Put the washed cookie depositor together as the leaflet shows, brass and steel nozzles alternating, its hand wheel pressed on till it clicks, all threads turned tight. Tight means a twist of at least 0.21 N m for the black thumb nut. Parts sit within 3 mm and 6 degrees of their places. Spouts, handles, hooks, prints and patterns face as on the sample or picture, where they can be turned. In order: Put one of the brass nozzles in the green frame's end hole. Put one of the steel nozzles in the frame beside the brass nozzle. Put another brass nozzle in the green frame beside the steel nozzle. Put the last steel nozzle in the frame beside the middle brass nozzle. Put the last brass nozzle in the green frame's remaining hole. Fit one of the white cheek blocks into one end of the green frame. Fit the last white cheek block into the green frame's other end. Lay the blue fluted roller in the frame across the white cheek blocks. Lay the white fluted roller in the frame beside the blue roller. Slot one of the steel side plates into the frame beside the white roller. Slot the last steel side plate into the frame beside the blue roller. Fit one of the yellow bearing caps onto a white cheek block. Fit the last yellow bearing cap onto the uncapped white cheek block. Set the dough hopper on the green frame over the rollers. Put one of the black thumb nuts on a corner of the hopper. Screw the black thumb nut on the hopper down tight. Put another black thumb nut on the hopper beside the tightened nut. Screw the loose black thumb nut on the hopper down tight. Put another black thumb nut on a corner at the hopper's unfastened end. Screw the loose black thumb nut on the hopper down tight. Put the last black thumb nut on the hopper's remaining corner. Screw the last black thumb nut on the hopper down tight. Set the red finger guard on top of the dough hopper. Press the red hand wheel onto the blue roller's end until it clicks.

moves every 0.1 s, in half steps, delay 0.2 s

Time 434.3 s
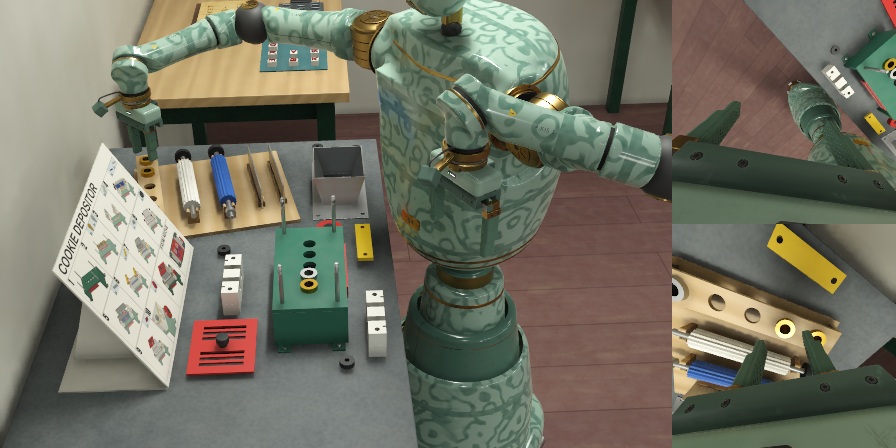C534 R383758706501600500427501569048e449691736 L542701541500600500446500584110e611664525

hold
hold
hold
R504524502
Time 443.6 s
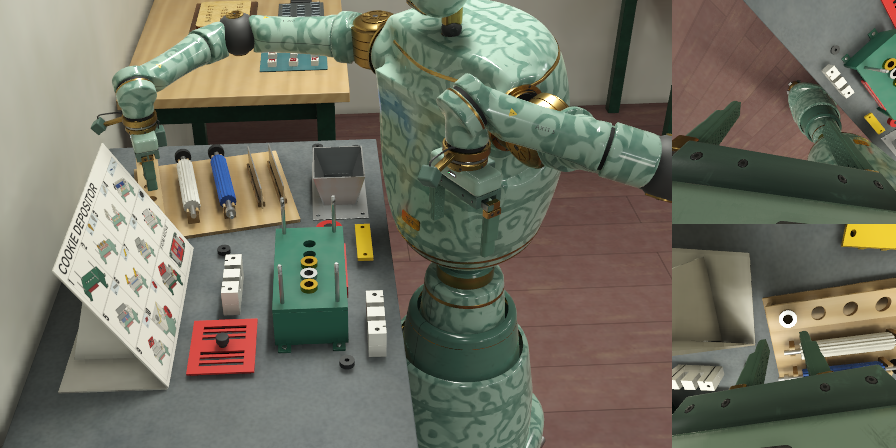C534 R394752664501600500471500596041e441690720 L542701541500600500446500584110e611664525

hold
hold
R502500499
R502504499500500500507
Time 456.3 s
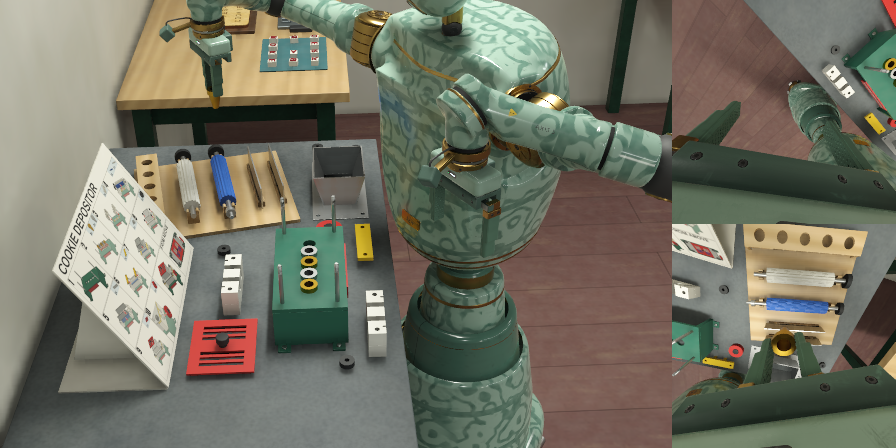C534 R432711690499600500447499585029e461681752 L542701541500600500446500584110e611664525

R582508410501458497500e449484436
R576518409499458498500e448490424
R572526407499458498500e446496411
R569536407498458497500e448508400
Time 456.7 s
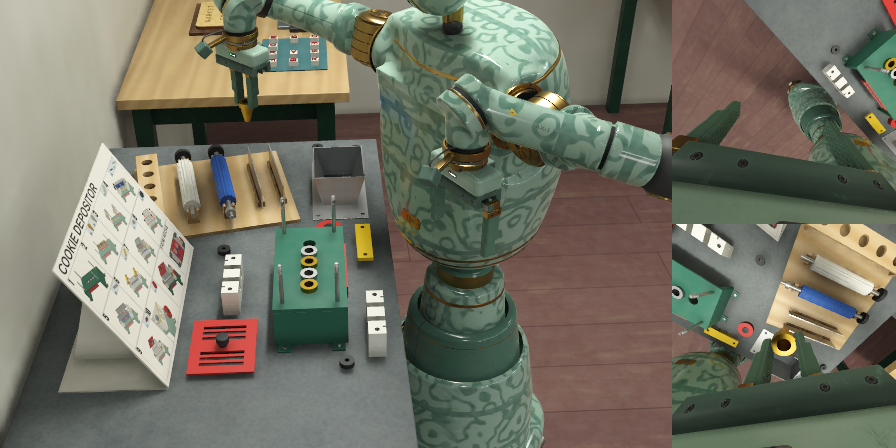C534 R450711672499600501423499564029e453677741 L543701541500600500446500584110e611664525

R564546406498460497500
R555554407499462498500
R551560407499464498500
R546564408498466497500
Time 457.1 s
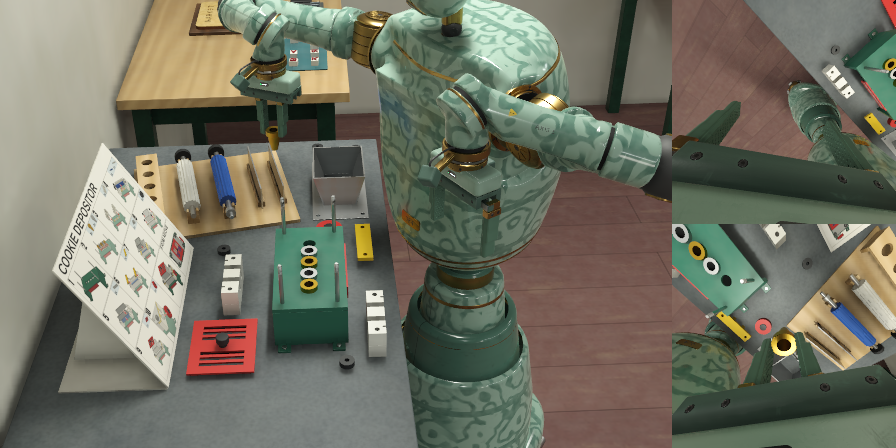C534 R464718652499600501407499538029e442678719 L542701541500600500446500584110e611664525

R544568409498468497500
R542574413497470499500
R538576421497472499500
R527574448497480499500
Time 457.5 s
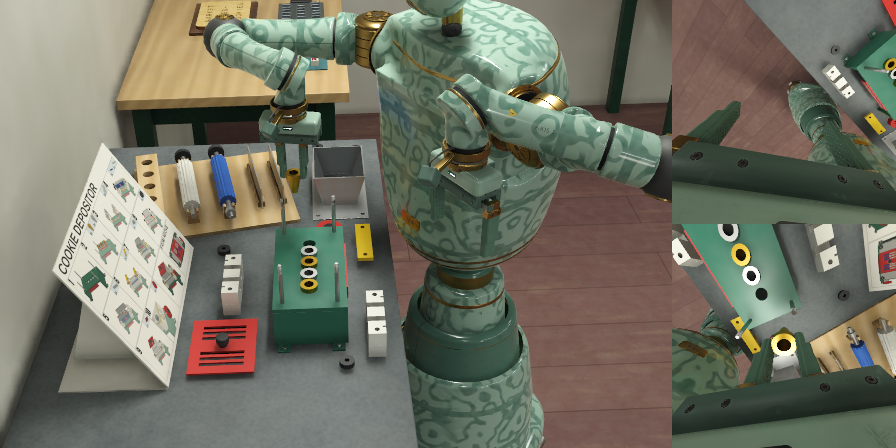C534 R474732633500600501401500513029e438684695 L542701541500600500446500584110e611664525

R515566475497488499500
R506540491
hold
hold
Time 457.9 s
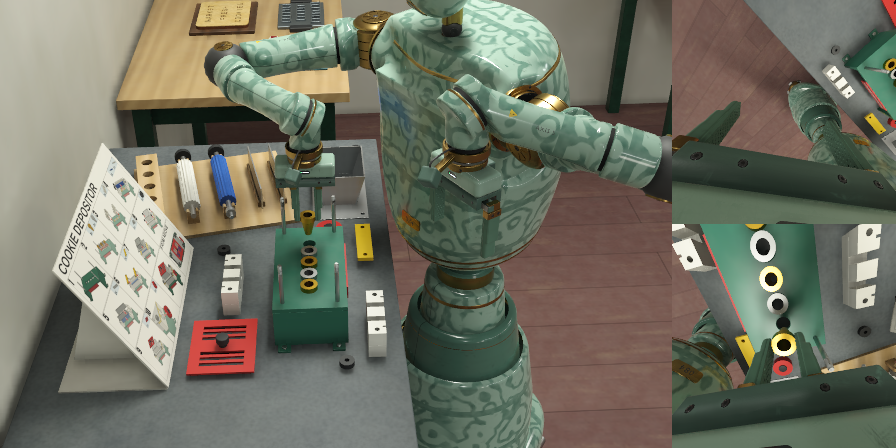C534 R479747621499600500400499498029e439693682 L542701541500600500446500584110e611664525

hold
R501506502
R501512502
R500512500
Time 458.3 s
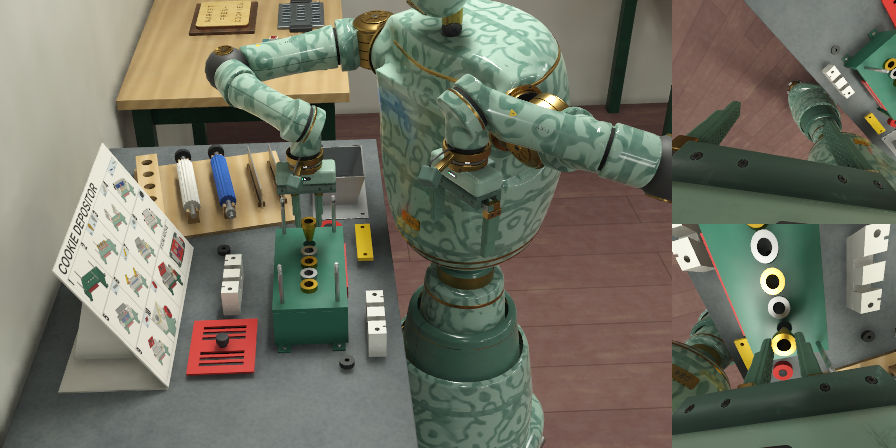C534 R480749621500600500400500497029e439694682 L542701541500600500446500584110e611664525

R500512500
R500512500
R501514502
R501522502
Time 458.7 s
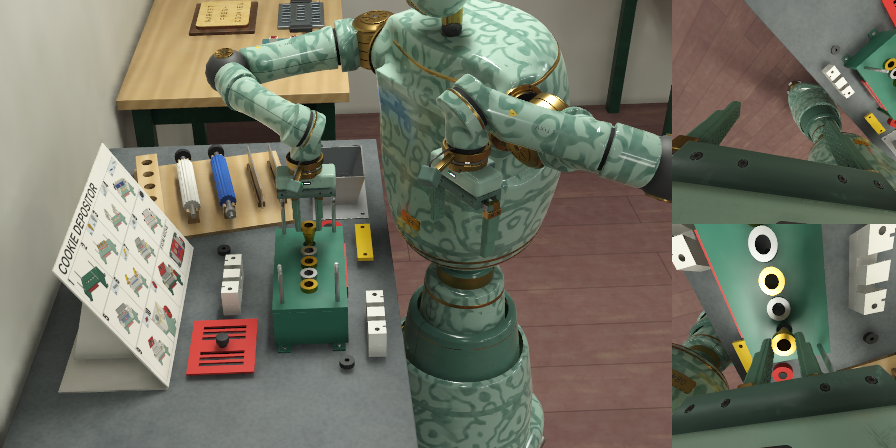C534 R480752621500600500400500497029e440695682 L542701541500600500446500584110e611664525

R501530502
R500526500
R500518500
R501512502501500502500
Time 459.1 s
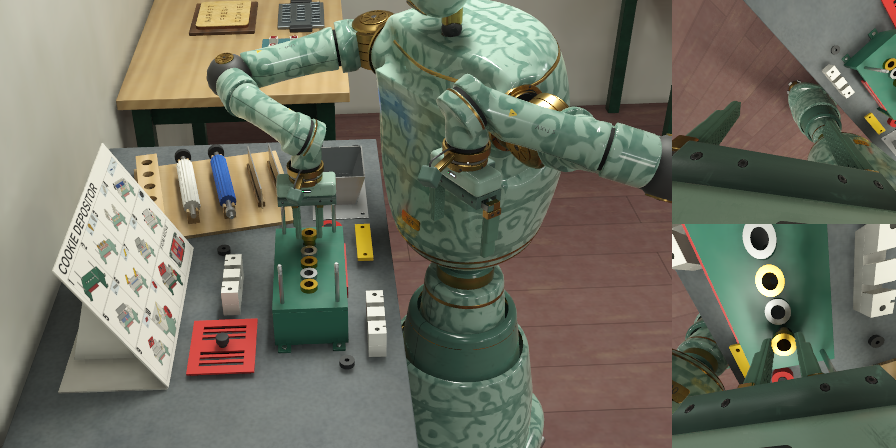C534 R480757621500600500400500497029e440698682 L542701541500600500446500584110e611664525

R501510502
hold
hold
R500504500500500500512 L500500500500500500460
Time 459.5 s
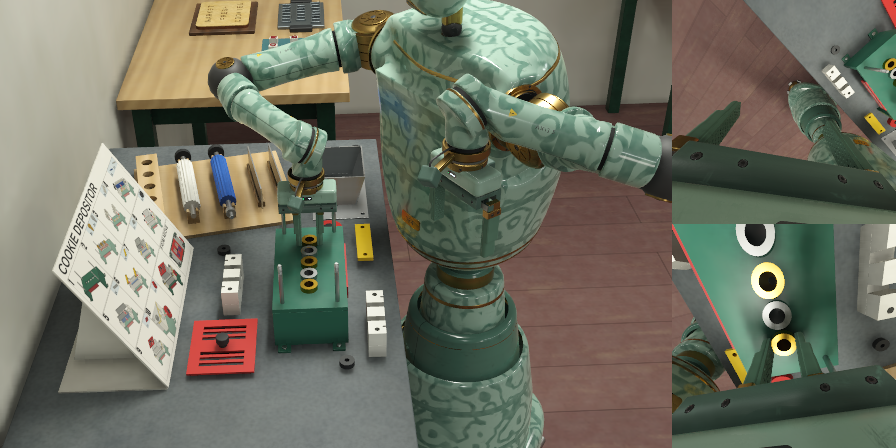C534 R480760621499600500400499497029e440700682 L542701541500600500446500584110e611664525

L500500500500500500460
L500500500500500500460
hold
hold
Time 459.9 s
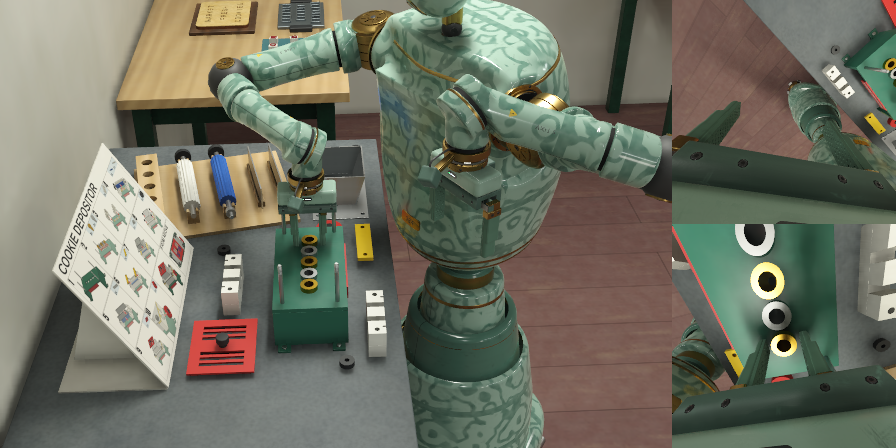C534 R480760621499600500400499497041e440700682 L542701541500600500446500584110e611664525

hold
L500498500500500500460
L500498500500500500477
hold
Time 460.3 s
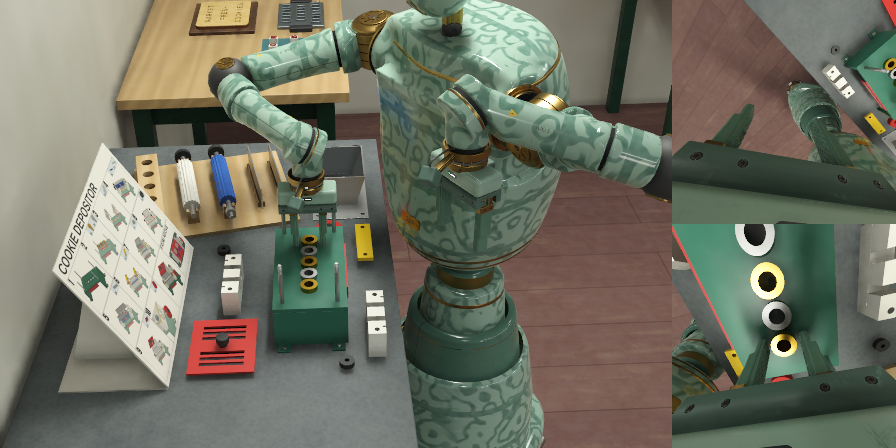C534 R480760621499600500400499497041e440700682 L542701541500600500446500584068e611664525

hold
R500484500 L494510509500508500500
R500452500 L481532525500520500500e479502490
R495418511 L468552539500540500500e459508482
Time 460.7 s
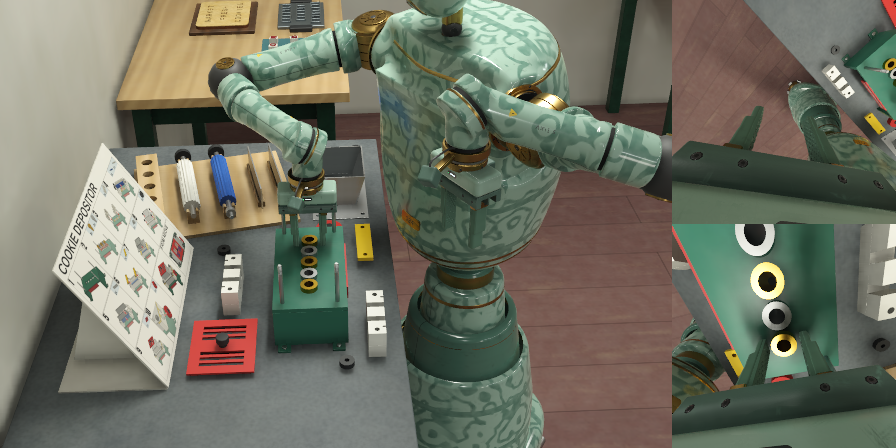C534 R480760621499600500400499497041e440700682 L542701541500600500446500584054e611664525

R488396525 L459568550500564500500e443514476
R480392545 L455572555501580502500
R470400566 L455570555501586502500
R464414585 L457566551501586502500
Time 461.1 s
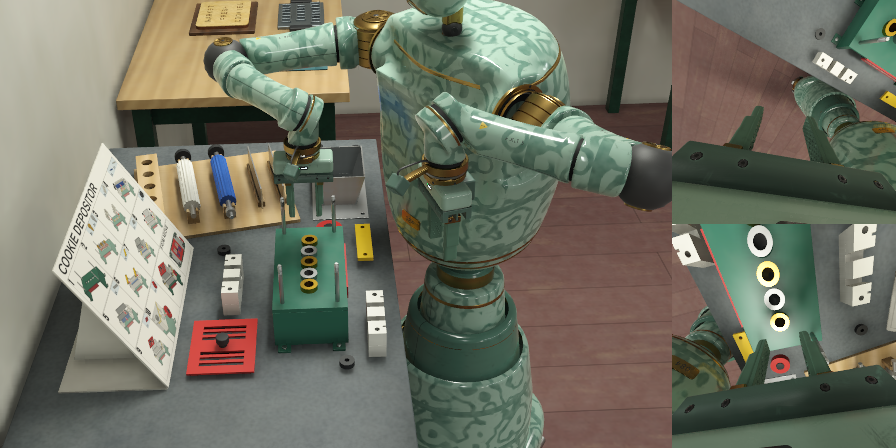C534 R478742624499600500400499497041e439690684 L535714550501600500480501598054e602665522

R458430599 L459564550501586502500
R453440605 L461562546501588502500
R451442606502500499500 L461562546501588502500
R454442606 L461562549501586502500
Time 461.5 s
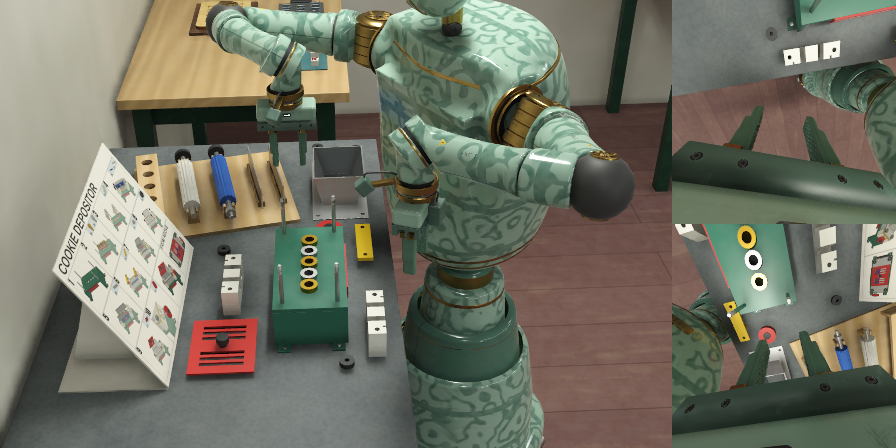C534 R469724643499600499400499497041e439679705 L525728560501600499543500590054e586667518

R454442606 L459564550501586502500
R453444605 L458570548501586502500
R455444604 L458580548501584502500
R459450593502500499500 L467580540501570502500
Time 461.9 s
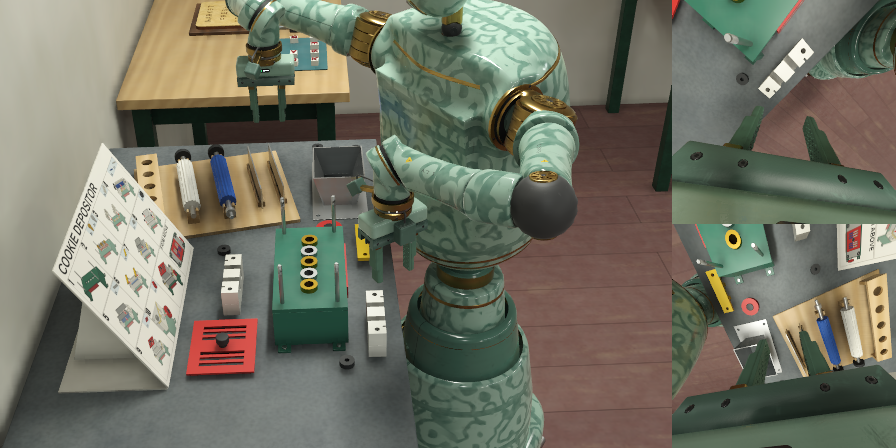C534 R459712666500600499400500497041e448674733 L516742571501600500589500546054e567674518

R469460575 L481572525501546502500
R479474548 L494550509501526502500
R492488520 L500522500
hold
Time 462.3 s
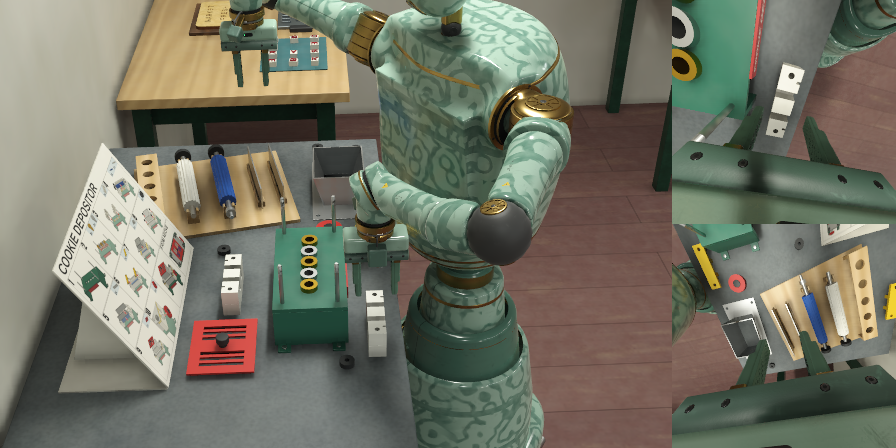C534 R451702683500600499400500497041e460676749 L510758578501600500600499504054e553687521

L500500500
hold
hold
L499520498
L499542498498498501500
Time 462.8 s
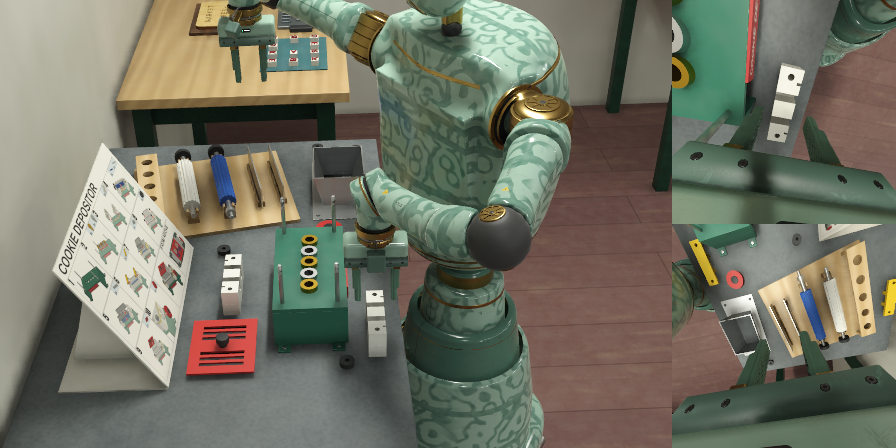C534 R450701685500600500400500497041e461676751 L510760578500600500600500501054e553690521

L499550498
L502550499
L502540499
L501526502
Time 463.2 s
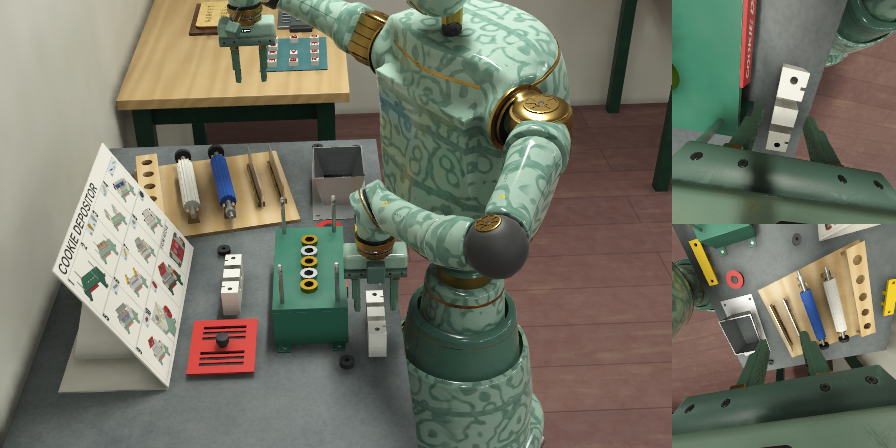C534 R450701685500600500400500497041e461676751 L510766577500600500600500502054e553695522

L501512502
hold
hold
hold
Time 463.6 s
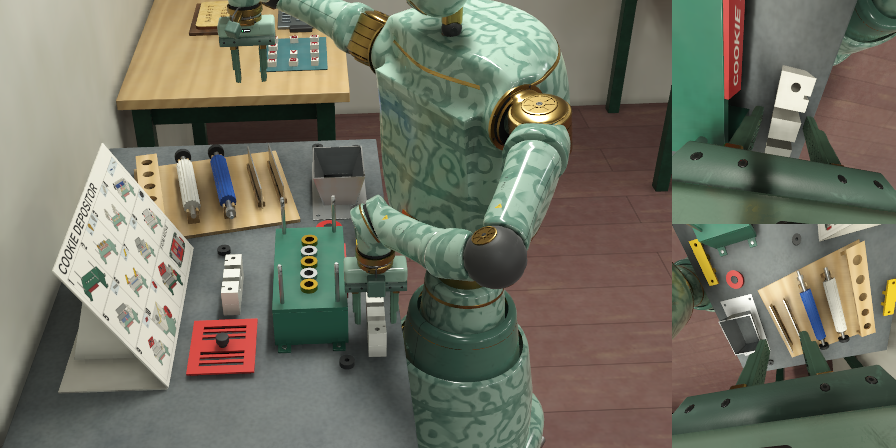C534 R450701685500600500400500497041e461676751 L510774577500600500600500502054e553699522

hold
L500500500500500500466
hold
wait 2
L502482499
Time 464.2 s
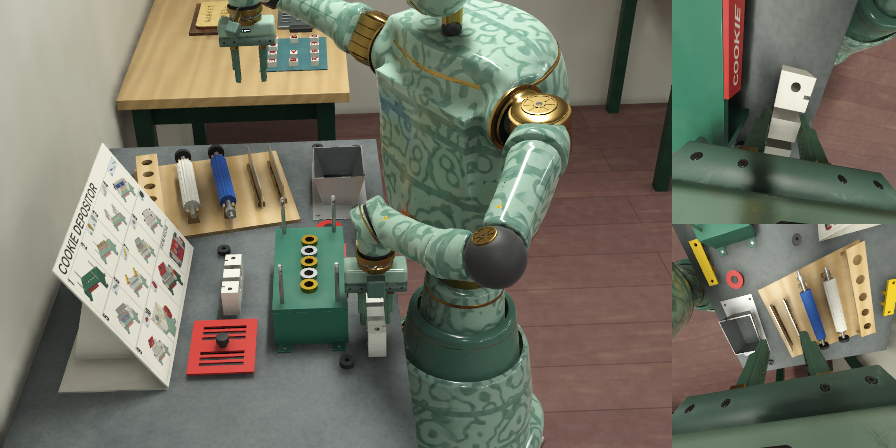C534 R450701685500600500400500497041e461676751 L510774577500600500600500502031e553699522

L500450500
L498416501
R501500502 L498392501
L497382499
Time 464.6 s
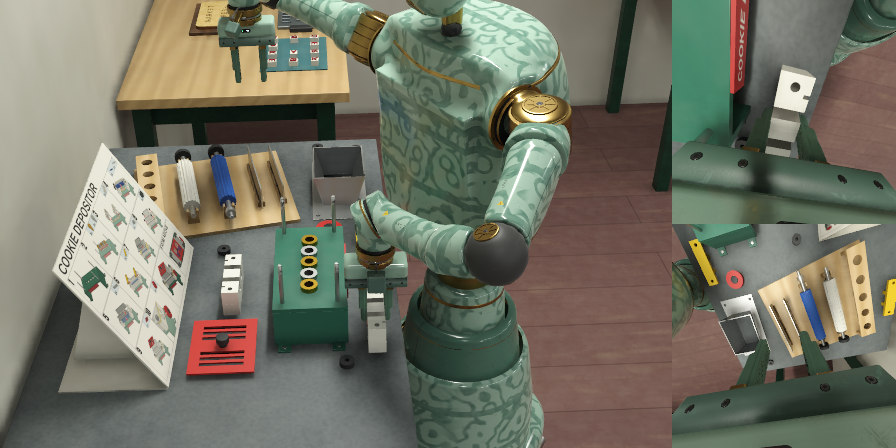C534 R450701685500600500400500497041e461676751 L510769577500600500600500502031e553696522

L496378501
L486382500501498497500
L470388499
L454410497500486500500
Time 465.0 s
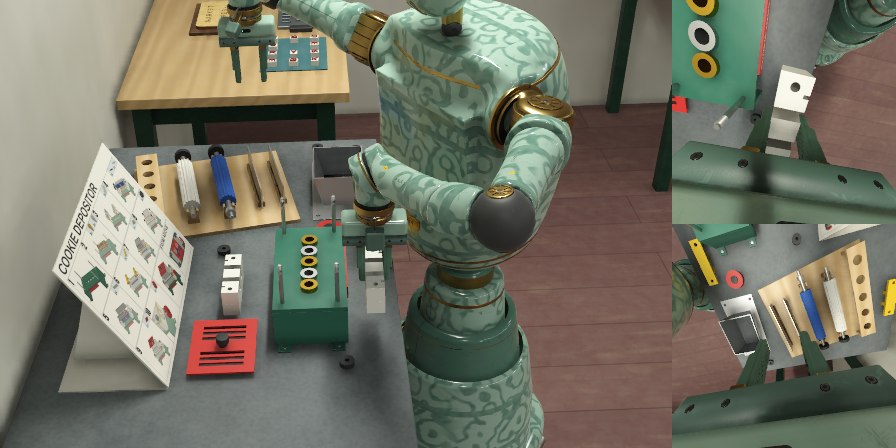C534 R450702685500600500400500497041e461676751 L509745577499600500600501502031e554679521

L450440498498462501500
L454466497498438501500
L462480497498420501500
L466490496500410500500
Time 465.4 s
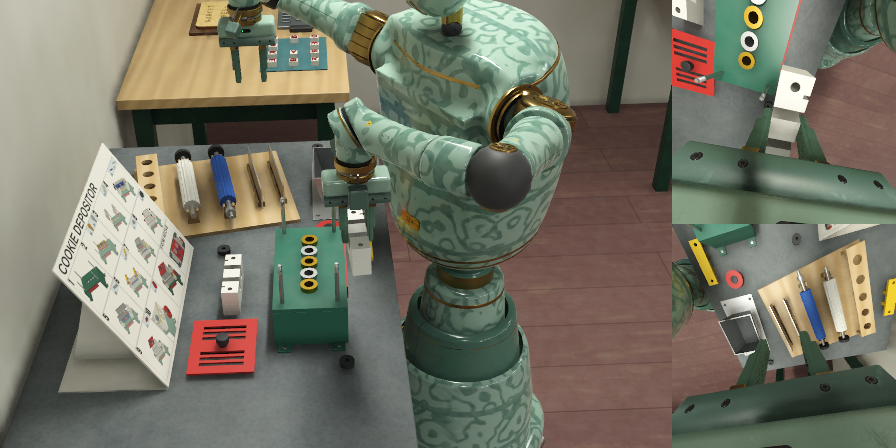C534 R450702685500600500400500497041e461676751 L501726577500600500599500516031e551665525

L469494497501408502500
L470494499498410501500
L467494498498410501500
L463494499498410501500
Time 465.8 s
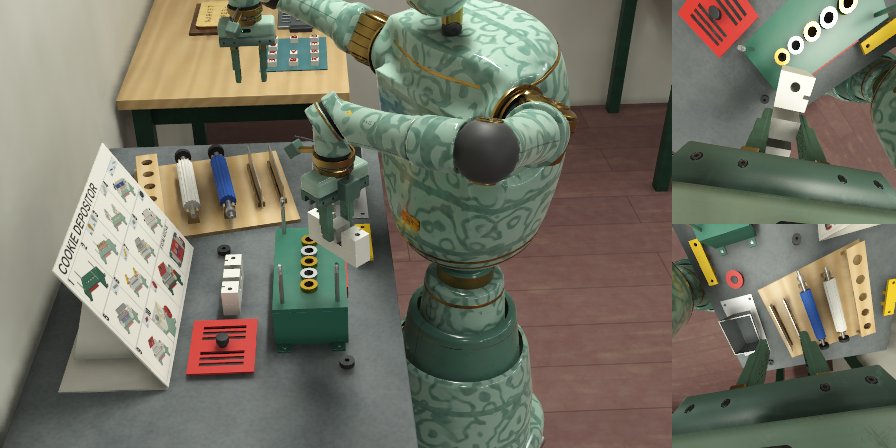C534 R450702685500600500400500497041e461676751 L493723576500600500569500572031e547657529

L457496498498416501500
L460512498501438502500
L469534497501472502500
L483538497
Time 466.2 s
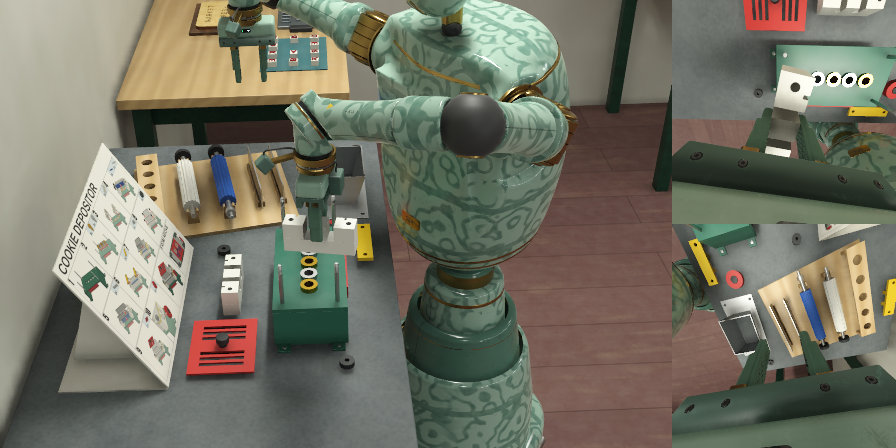C534 R450702685500600500400500497041e461676751 L485723576501600499510501600031e542651536

L494520499
hold
hold
L501496502500500500500
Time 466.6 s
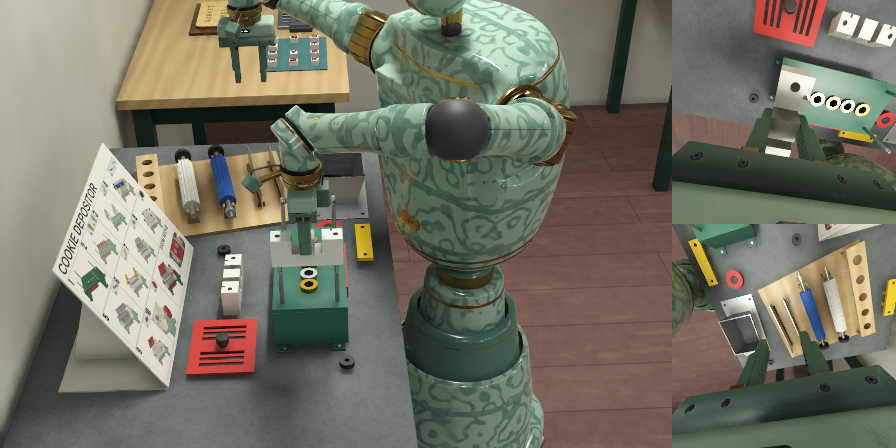C534 R450702685500600500400500497041e461676751 L480729575500600500497500600031e538654537

L501500502
L499504503
L499508506500498500500
L499510503
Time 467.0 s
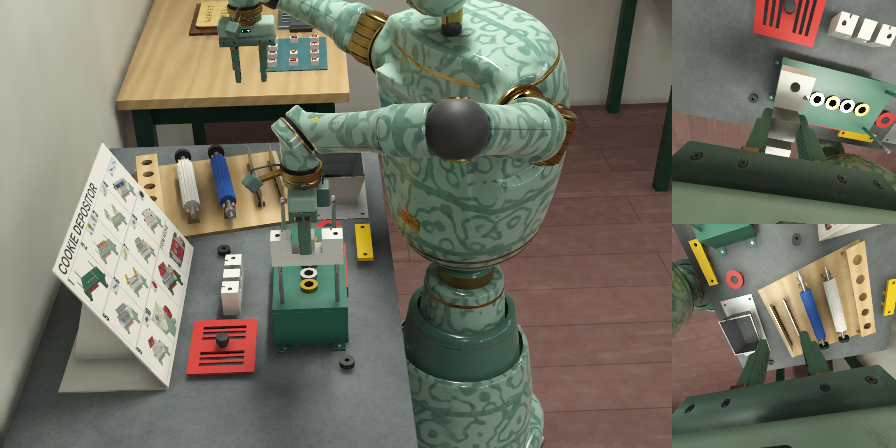C534 R450702685500600500400500497041e461676751 L480729576500600500497500600031e538654537

L501510502
L503508501
L503506501
hold
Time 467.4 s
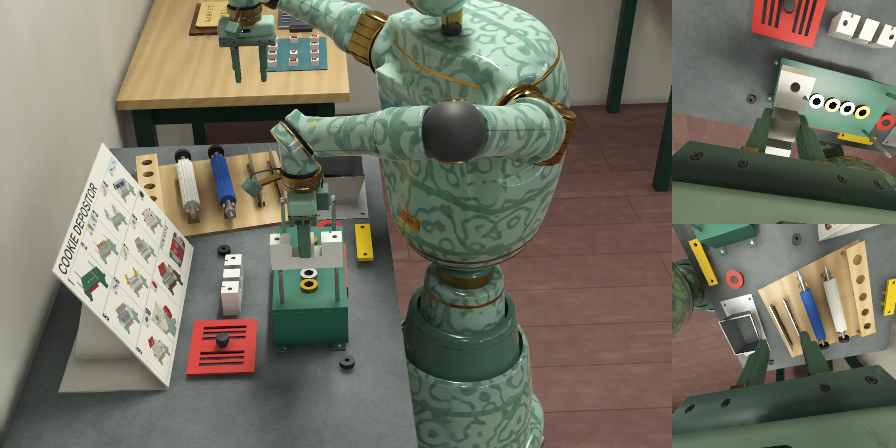C534 R450702685500600500400500497041e461676751 L480731576500600500496500600031e537655537

hold
L502496499
L503488501
L503486501
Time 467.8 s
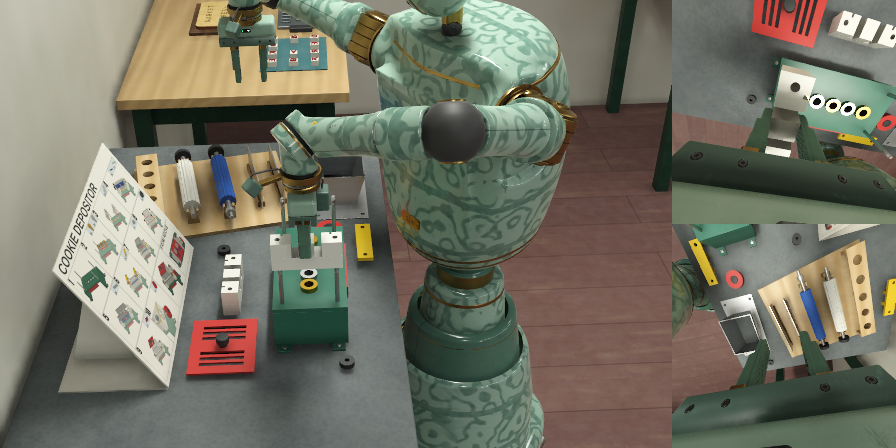C534 R450702685500600500400500497041e461676751 L480731576500600500496500600031e537655537

hold
L500496500
hold
hold
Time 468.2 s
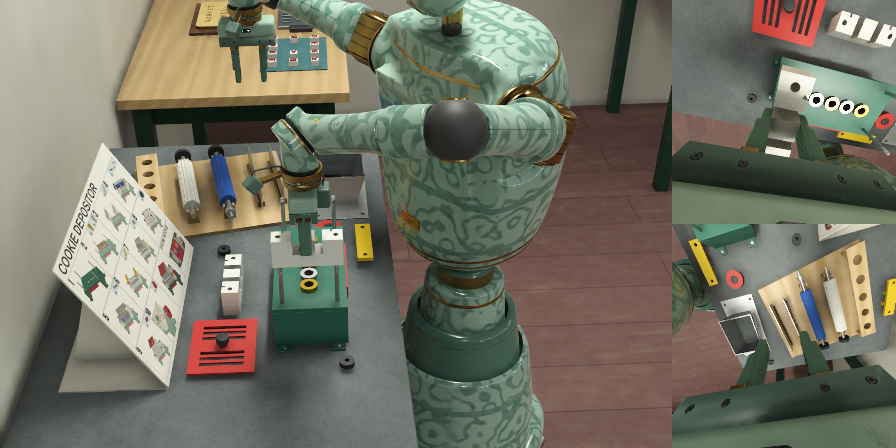C534 R450702685500600500400500497041e461676751 L480730576500600500496500600031e538654537

L500504500
L500510500500502500500
L500510500
L502508499
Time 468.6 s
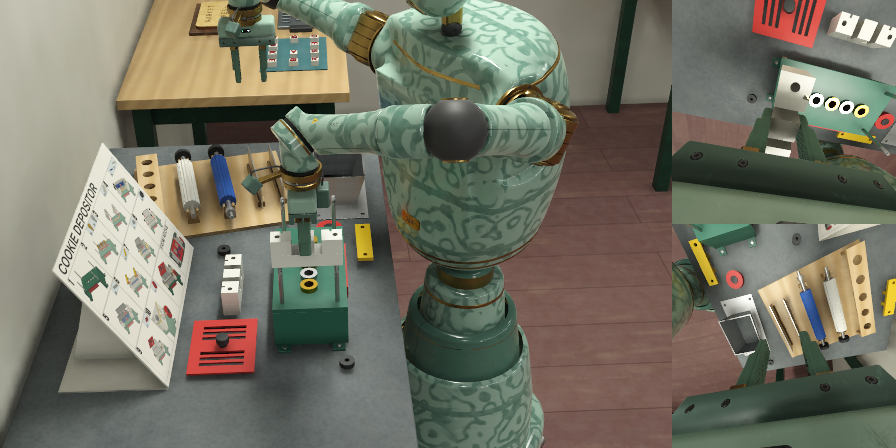C534 R450702685500600500400500497041e461676751 L480730576500600500496500600031e537654537

hold
L500504500
hold
hold
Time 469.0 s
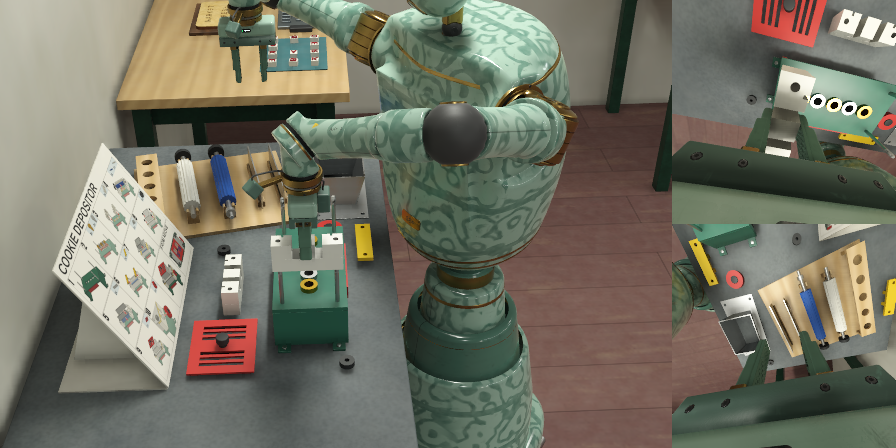C534 R450702685500600500400500497041e461676751 L480732576500600500497500600031e537656537

hold
hold
L501506502
L501512502
L501512502
